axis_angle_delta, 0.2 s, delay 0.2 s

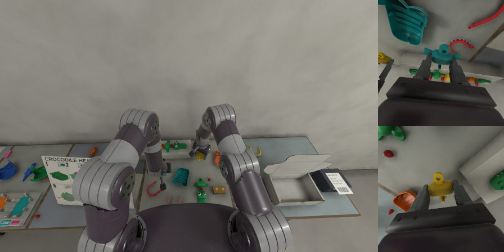R 487 -95 62, 1 0 -100, 55 83 1, 57. L 393 120 103, 44 -2 -90, 3 100 -1, 44. Base. Head -2 49. Camera 21 -3 892, 65 -3 -76, -4 -100 0

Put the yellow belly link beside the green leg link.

right position: -5.0 0.4 -0.3; rotation: 0.00 0.00 1.00 18.4; gripper: 4.7
left position: 0.0 0.0 0.0; gripper: 3.4
